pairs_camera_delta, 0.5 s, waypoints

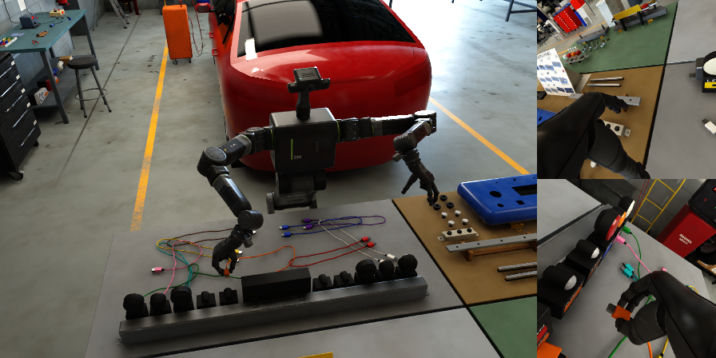R -155 335 1507, 5 90 44, -99 10 -9, 12, tips 15 32 124, 24 60 125, 6 60 125, -10 42 56, -22 42 51. L 594 71 1638, -6 89 46, -75 -34 56, 96, tips 15 12 123, 24 -105 124, 6 -106 125, -10 -40 66, -21 -39 60. Base. Camera 1191, -3 -84 -55

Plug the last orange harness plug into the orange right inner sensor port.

R: position x=+4 y=+51 z=-10 rotation rx=-0.1 ry=-1.8 rz=-1.5 grip=-12 thumb thumb_x=+3 thumb_y=+25 thumb_z=-10 index index_x=-2 index_y=-12 index_z=-4 middle middle_x=-1 middle_y=-11 middle_z=-5 ring ring_x=+0 ring_y=+0 ring_z=+0 little little_x=+1 little_y=-1 little_z=+1 | L: position x=+0 y=+0 z=+0 thumb thumb_x=+0 thumb_y=+0 thumb_z=+0 index index_x=+0 index_y=+0 index_z=+0 ring ring_x=+0 ring_y=+0 ring_z=+0 little little_x=+0 little_y=+0 little_z=+0 | base forward=+0 left=+0 turn_left=+0.0
